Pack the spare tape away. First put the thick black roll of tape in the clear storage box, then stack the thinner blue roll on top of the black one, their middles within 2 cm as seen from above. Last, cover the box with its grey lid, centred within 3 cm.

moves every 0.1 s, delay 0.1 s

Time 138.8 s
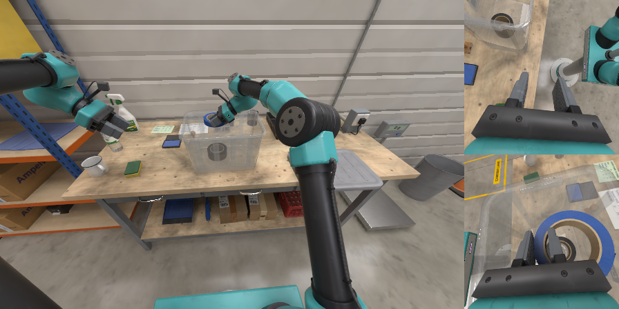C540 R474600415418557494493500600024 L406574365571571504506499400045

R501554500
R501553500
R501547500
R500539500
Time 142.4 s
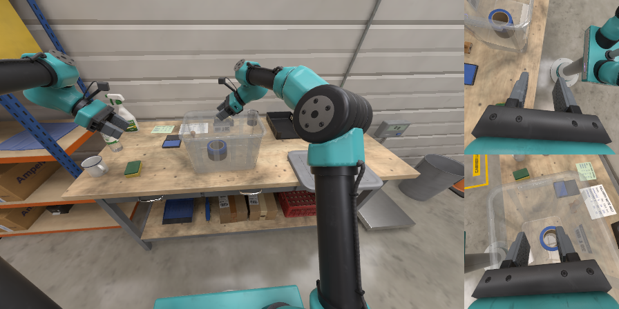C540 R486582414424564511503486599048 L406574365571571504506499400045

R545493493514508491500
R545494491514508491500
R547496489515507491500
R549498488514506491500
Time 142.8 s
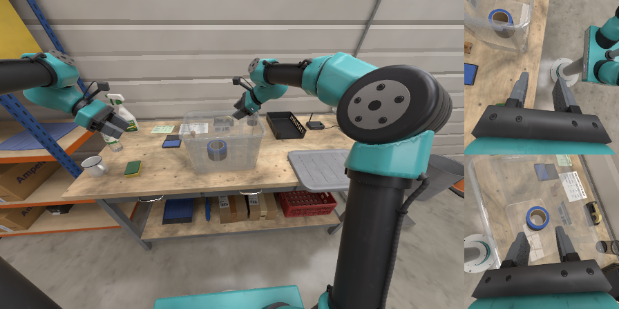C540 R506579411435568534511464593048 L406574365571571504506499400045

R550499487514506490503
R551501485514506490500
R551503484514505491500
R552504484514505490500
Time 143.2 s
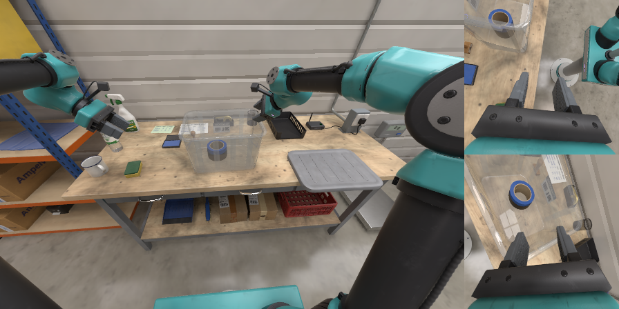C540 R528578405449567555513443581051 L406574365571571504506499400045

R551505483513505490500
R550507482512505491500
R550508482512504491500
R550509482511504491500
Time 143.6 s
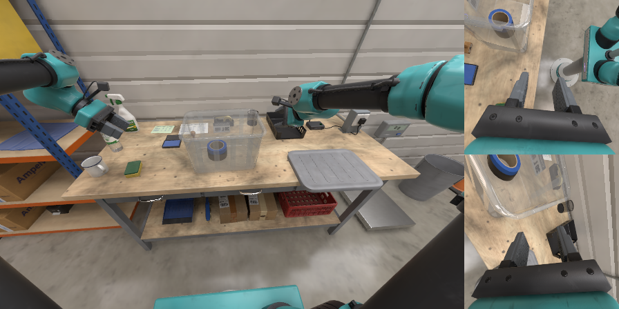C540 R551580397463560571509426567051 L406574365571571504506499400045

R549510482510504491500
R550512480510504491500
R550513480510504491500
R549514480509504491500
